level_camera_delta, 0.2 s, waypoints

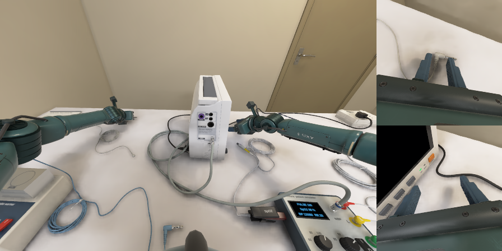R 233 381 559, -38 55 74, 82 -17 55, 80. L -358 395 666, -11 54 83, 99 1 13, 31. Base. Camera 423, 0 57 82, 100 0 0

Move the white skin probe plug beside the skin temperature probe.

R500500500 L497504502 B500500500
